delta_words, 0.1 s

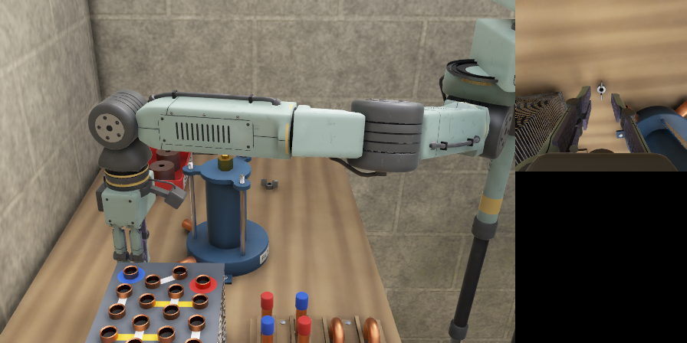R -190 509 685, 0 100 0, 13 0 99, 34. Base. Camera 568, 0 45 89, 100 0 0

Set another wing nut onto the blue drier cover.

R left 1 down 12 away 1 tipaway 0 B500500500
